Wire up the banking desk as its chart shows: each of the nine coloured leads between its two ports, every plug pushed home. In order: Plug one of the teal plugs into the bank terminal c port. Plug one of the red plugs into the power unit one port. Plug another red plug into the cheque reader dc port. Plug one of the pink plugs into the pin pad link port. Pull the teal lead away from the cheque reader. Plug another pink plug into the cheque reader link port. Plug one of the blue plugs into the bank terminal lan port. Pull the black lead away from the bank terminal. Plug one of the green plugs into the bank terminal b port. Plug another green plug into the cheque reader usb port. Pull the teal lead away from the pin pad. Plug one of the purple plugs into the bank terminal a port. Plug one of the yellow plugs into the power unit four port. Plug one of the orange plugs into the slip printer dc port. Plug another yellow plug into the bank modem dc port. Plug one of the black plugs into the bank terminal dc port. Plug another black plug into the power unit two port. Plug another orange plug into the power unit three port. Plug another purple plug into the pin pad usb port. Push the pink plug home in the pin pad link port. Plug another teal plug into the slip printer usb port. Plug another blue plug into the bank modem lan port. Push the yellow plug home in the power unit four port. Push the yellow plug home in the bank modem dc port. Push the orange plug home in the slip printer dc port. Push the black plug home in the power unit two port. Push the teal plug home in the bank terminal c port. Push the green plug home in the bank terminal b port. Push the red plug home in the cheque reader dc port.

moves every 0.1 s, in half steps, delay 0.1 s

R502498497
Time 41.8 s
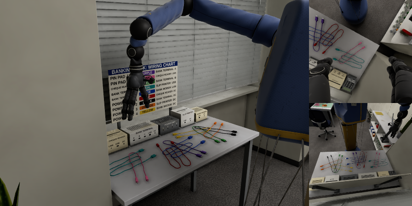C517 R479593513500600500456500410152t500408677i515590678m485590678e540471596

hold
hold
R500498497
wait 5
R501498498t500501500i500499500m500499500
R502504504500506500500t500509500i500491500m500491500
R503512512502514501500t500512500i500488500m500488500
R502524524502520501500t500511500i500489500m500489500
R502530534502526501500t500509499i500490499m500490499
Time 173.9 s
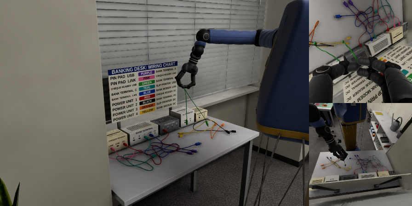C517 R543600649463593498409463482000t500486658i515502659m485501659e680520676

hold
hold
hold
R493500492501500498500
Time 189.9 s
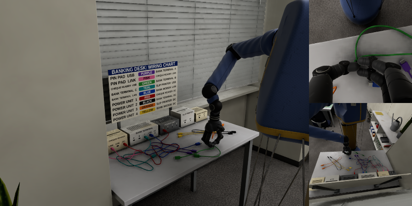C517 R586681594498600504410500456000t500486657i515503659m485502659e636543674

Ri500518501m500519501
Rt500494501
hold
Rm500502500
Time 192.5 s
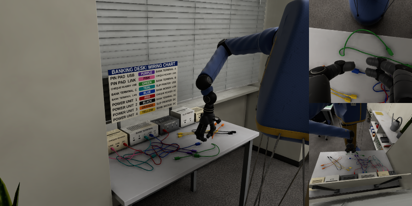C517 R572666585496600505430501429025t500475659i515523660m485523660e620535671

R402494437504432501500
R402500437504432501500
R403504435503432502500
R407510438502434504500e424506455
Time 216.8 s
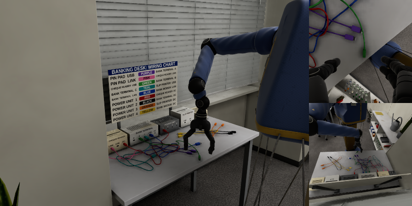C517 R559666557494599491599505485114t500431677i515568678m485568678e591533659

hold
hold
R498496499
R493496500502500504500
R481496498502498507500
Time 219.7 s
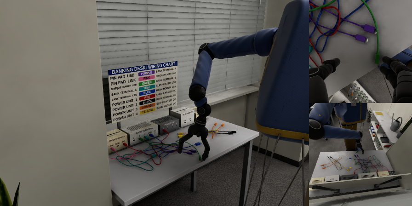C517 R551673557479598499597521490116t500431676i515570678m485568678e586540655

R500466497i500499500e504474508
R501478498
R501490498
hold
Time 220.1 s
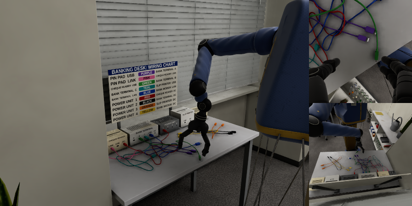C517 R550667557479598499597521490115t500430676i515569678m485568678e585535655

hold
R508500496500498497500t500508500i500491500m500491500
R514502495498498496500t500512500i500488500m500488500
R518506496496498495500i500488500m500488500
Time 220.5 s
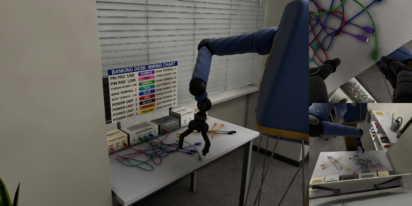C517 R551667557480598498598520490108t500434676i515565678m485564678e585534655

R522508497496498492500t500507500i500488500m500488500
R524508498496498492500t500504500i500488499m500488498
R522506497496498492500t500504500i500488495m500488494
R522506494496498492500t500506500i500488490m500488489
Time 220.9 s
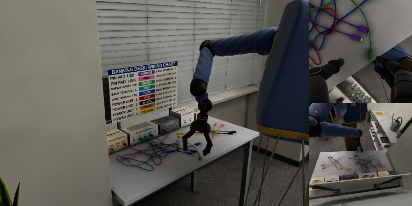C517 R556669556485599495599514491083t500443676i515550677m485549677e588536657

R521508496496498492500t500508500i500486483m500486484
R522508497496498492500t500512493i500488487m500488488
R522508497496498492500t500512489i500489492m500489493
R518506496495498494500t500512485i500490498m500491498
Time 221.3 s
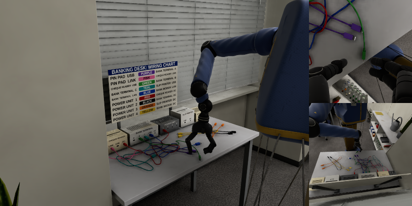C517 R561671556491599492599508492056t500454673i515533661m485532661e590537658

R512504497496498495500t500512487i500494499m500494499
R507500498t500509492i500494499m500494499
Rt500507497i500497500m500497500
Rt500505500
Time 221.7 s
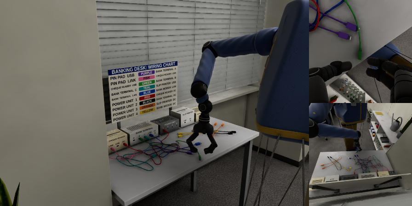C517 R563672556494599490600505493034t500468658i515525660m485525660e592538659

Rt500505500
hold
Rt500504499i500499499m500498499
Rt500503500i500499500m500499500
Rt500501499i500498499m500498499
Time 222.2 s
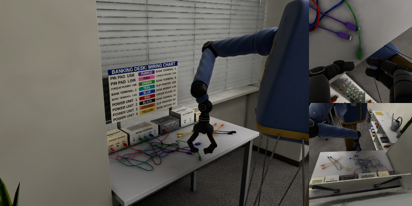C517 R563672556494599490600505493026t500474658i515523660m485523660e592538659

R502500497502500501500t500503500i500496500m500496500
R508504503502500507500t500504500i500495500m500495500
R514510508505502516500t500504501e538516519
R521520516507502528500t500504500i500497500m500497500e568532526
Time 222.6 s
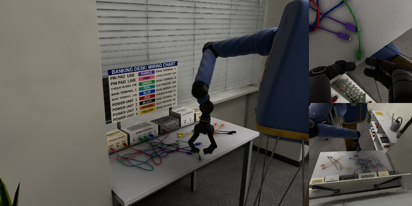C517 R564673557491599491599509493018t500478658i515519660m485519660e594539660

R526526519509502532500t500500501i500500501m500500501e598552536
R521526518508502526500t500502499i500498499m500498499e605558533
R514524511505502516500t500502500i500499500m500499500e589552524
R503524502t500503499i500497499m500497499e564542515
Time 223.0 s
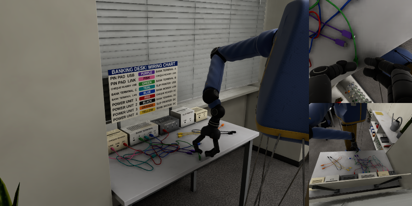C517 R568678561473596496596527493014t500480658i515517660m485517660e608548665

R497522498500500503500t500501500i500500501m500500501e547534508
R490512497e526518505
R483504500
R477502500t500498503
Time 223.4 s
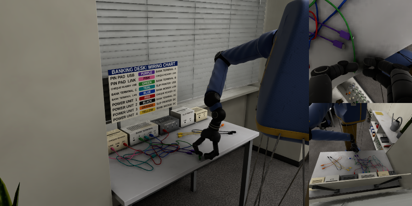C517 R566682561471596497595529493010t500484656i515517660m485516660e615555666

R476502499
R477504498t500496505
R478504499t500495506
R481506498
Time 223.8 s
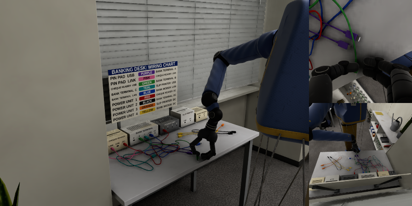C517 R562682561470595497595529493008t500486655i515517660m485516660e613554665

R486508499t500493507
R491508498t500491508
Rt500489509
Rt500489509
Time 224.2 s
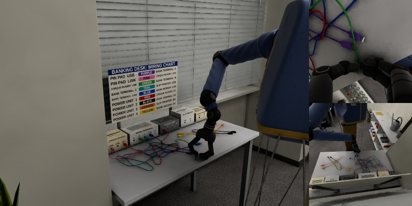C517 R560682561470595497595530493008t500486655i515517660m485516660e612554664

Rt500488510
Rt500487510
Rt500486511
R496508499t500486511
R497502498
R497496498t500488509
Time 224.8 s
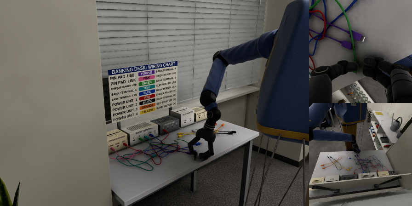C517 R559681561470595497595530493012t500482658i515517660m485516660e612554664

R495490494498498493500
R493482490498498486500t500489503i500504500m500504500
R488474483495496476500t500494498i500506500m500507500
R487470478494494468500t500502494
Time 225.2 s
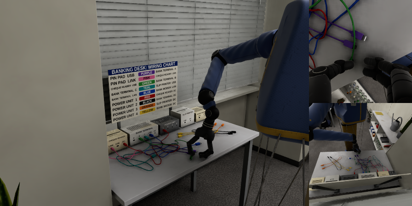C517 R559679561474596495596526493024t500471666i515517660m485517660e608551664

R488472479494494468500t500507494e429456474
R493478482496494472500t500507495e441462478
R497484488497496480500e462476484
R497490490500498487500e477490490
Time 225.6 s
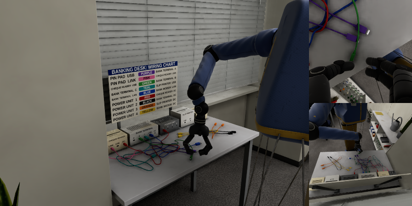C517 R557674557494599490600506497026t500474660i515522660m485523660e594543659

R499492494
hold
hold
hold
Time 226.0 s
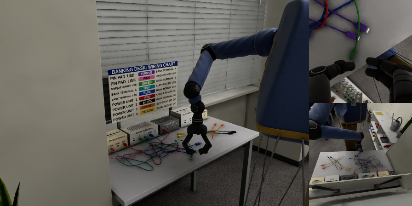C517 R556673556500599490600500498025t500475659i515523660m485523660e590542657

hold
R494502501501506498500i500498499m500498499
R491508506503514500500t500503499i500497499m500497499
R482516511506524499500t500501500i500499500m500499500
R475524516508532499500i500501500
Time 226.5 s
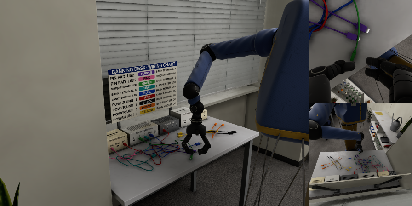C517 R555674557500600491600499493023t500476658i515521660m485522660e589542657

R476526515507532500500
R482528511506524499500i500501500
R491528506504514501500
R496526502e498512496
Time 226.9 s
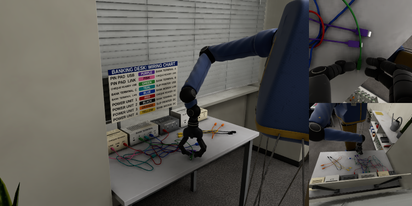C517 R550680560499600495596499472023t500477659i515522660m485522660e587546655

R501518498e501508498
R501510498500500500500t500504500i500496500m500496500
R501506498t500505500i500495500m500495500
R501504498i500496501m500495500
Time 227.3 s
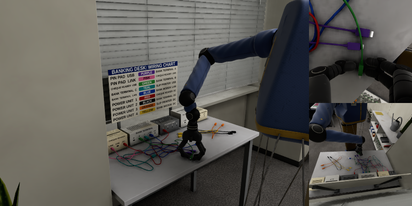C517 R550684561499600496595500470022t500477659i515521659m485521660e586548654

Rt500503500i500496501m500495500
Rt500503500i500496501m500495500
Rm500495500
Rt500503500i500496501m500495500
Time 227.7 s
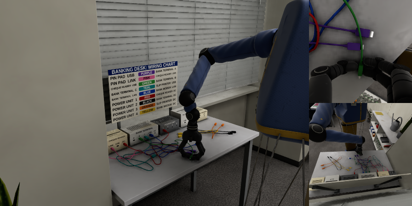C517 R550684561499600496595500470011t500482658i515516659m485515660e587548654

Rt500503500i500496501m500499500
Rt500498500m500501500
Rt500501499i500499500m500498499
Rt500506497i500496498m500494497
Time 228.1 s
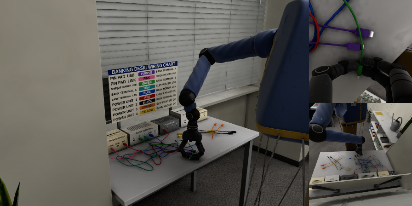C517 R550684561499600496595500470007t500484658i515513659m485513660e587548654

Rt500511495i500493497m500490496
Rt500511494m500490495
Ri500492497
Rt500510495
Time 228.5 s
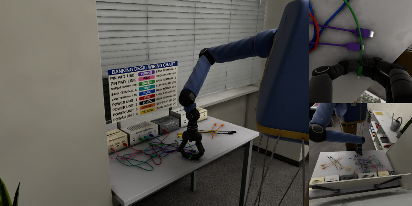C517 R550685561499600496595500470004t500485657i515512658m485512659e587548654

hold
Rm500490496
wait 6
R501492498
R501480498500504500500
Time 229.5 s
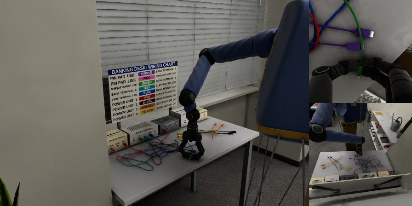C517 R550685561499600496595500470004t500485657i515512658m485512660e587548654

R499462504500512500500t500511494m500490495
R495444514500524500500
R491422526500540500500
R488410533501552498500e528444526
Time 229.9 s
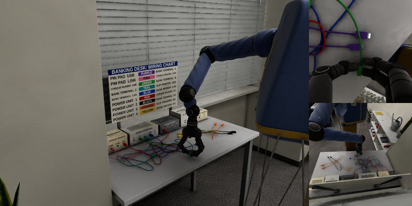C517 R549677563499600496592500461004t500485658i515512659m485512660e589544656

R486408539501562498500e533438530
R482416544501566498500e535444526
R480424547500568500500e541450526
R481430548500568500500
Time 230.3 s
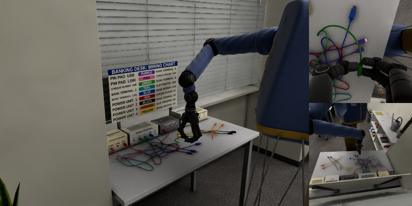C517 R546659572497600497566500425004t500485658i515512659m485512660e596532662

R481434548501570498500
R482438547501568498500
R481440546500568500500e535464516
R485442546500568500500e534458515
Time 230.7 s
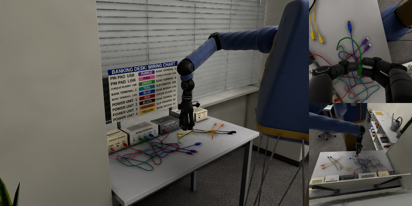C517 R542645583496600499521500402004t500485658i515512659m485512660e603523666

R488448546501568498500
R492458547501570498500
R501472546500570500500e527440508
R508482546500568500500e522426504
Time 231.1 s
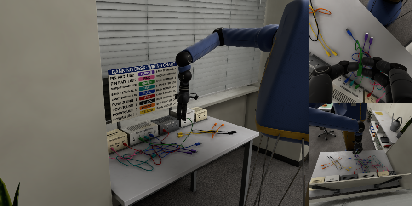C517 R539634593497600501470500405004t500485658i515512659m485512660e610516669

R515488544500568500500e536464509
R523500542500568497500e544506515
R530512543500568497500e551522518
R532520544500568500500e552522517
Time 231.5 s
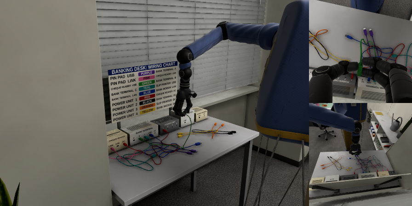C517 R542633604498600502427500432004t500485658i515512659m485512660e617508671

R539532542502568501500e555528516
R542532541502570501500e552522514
R546542539500570500500
R544546541500566503500
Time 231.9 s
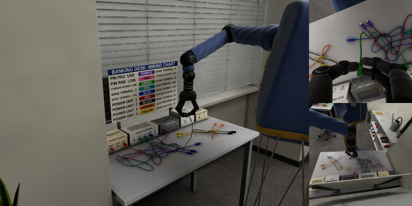C517 R550639614499600503403500477004t500485658i515512659m485512660e627512674

R550560540501564506500
R550564537503562510500
R547574530503552512500e570542507
R545578524506542515500e562542504
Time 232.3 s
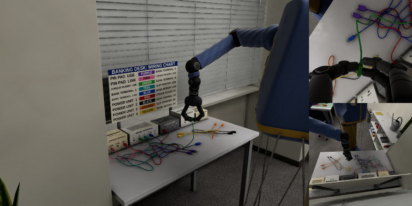C517 R560652623498600504403497526004t500485658i515512659m485512660e641521676

R540576517508534516500e558542503
R535570514508526516500
R527560510508520513500
R522550507506514509500
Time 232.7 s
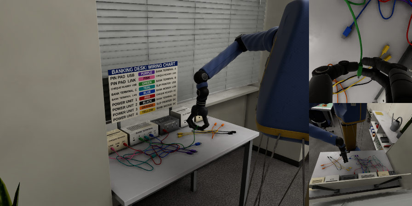C517 R568669628490599511415486550004t500485658i515512659m485512660e652529677

R513540502505508506500
R507532500504506505500
R504528498
R502526497
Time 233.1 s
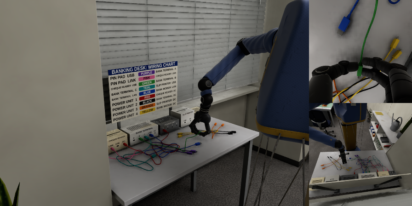C517 R571679629486598515420480557004t500485658i515512659m485512660e654535676

R501520496
R500512497
R501506498t500506496i500497498m500495497
Rt500495499i500507500m500506499
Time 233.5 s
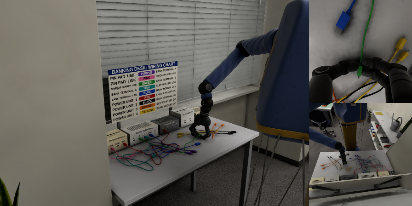C517 R571684629486598515420480557004t500485658i515512659m485512660e654537676

Rt500488502i500514501m500514500
Rt500486503i500514501m500515500
Rt500485504
Rt500487504m500505500
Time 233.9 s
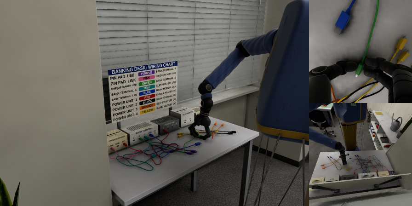C517 R571684629486598515420480557021t500479657i515523659m485522660e654537676

Rt500488504i500501500
hold
Rt500491503
R504502495t500492503
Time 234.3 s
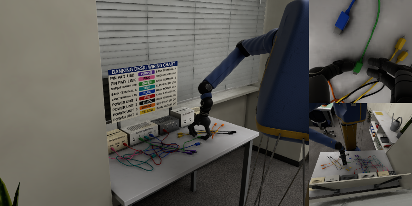C517 R571683630486598515420480557032t500472657i515527660m485527660e654537676

R504496495
R505486496500500500500t500501502i500496500m500496500
R510474500498500493500t500504500i500498500m500498500
R514462505496502485500t500511496i500495498m500495498
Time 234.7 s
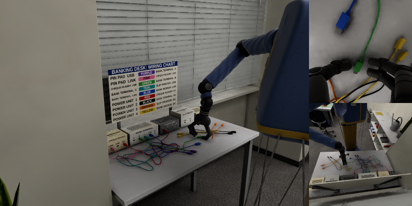C517 R572682629486598514420481557037t500467659i515526660m485527660e654537676

R514460508494502478500t500514494i500492497m500492497
R516462509492502474500t500499500i500500501m500500501
R512470507494502478500t500501500i500498500m500498500
R510480503498502486500t500496503i500503502m500503502
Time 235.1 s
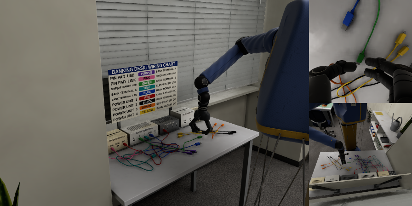C517 R575675631500600510419494558018t500479655i515520658m485520658e651533677

Rt500500502
R501494498500500497500
hold
hold
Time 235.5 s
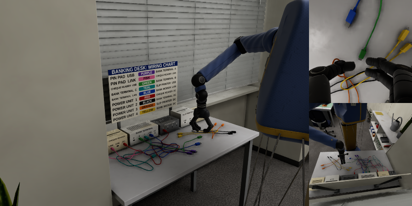C517 R576673632506599508419500559024t500476658i515522660m485523660e649531677

hold
R498502496498506499500
R493508492498512499500
R486516489496522499500
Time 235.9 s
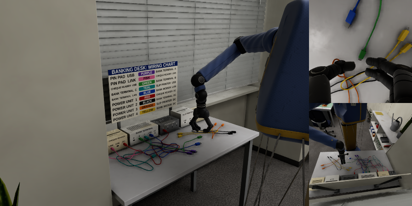C517 R576673632506600507420501560024t500476659i515523660m485523660e648532676

R481522486493532500500
R480526487493534500500e482514497
R484528488493528500500
R489526492496518502500
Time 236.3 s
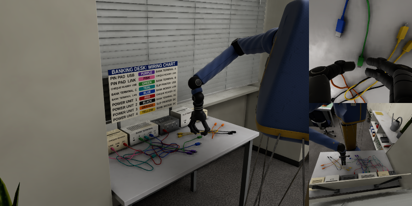C517 R573678630508600502434504575024t500476659i515523660m485523660e644535676

R498524496
R502518497
R501510496
R500504497500500500500
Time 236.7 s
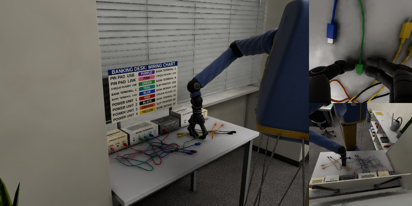C517 R571684629508600499441505580024t500476659i515522659m485523660e642538675

hold
Ri500502502
Rt500505500i500498502m500496500
Ri500497502
Rt500505500m500496501
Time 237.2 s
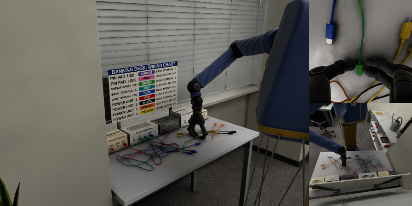C517 R571684629507600499441505580023t500476659i515521658m485522660e642538675

Rt500504500i500497502m500496501
Rt500503500i500497502m500495501
Rt500503500i500497502m500495500
Rt500498500i500496501m500501500
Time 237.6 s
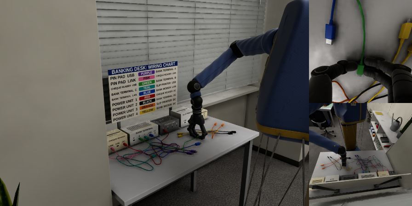C517 R571684629507600499441505580013t500482659i515518659m485518660e642538675

Ri500496501
Ri500496501
Ri500496501m500501500
hold
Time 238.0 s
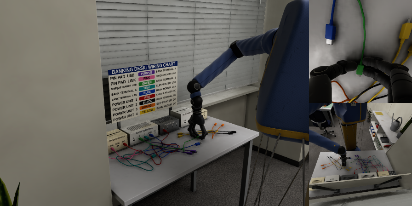C517 R571684629507600499441505580013t500480659i515513659m485518660e642538675

Rt500501500i500501501
Rt500507497i500499499m500496498
Rt500512494i500494497m500491496
Rt500515491i500490495m500488494
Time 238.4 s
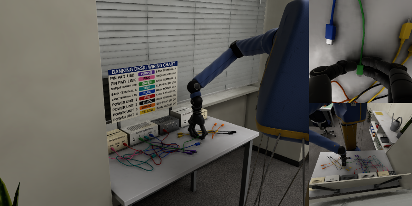C517 R571684629507600499441505580011t500481659i515512659m485518660e642538675

hold
Rt500513493m500488495
hold
hold
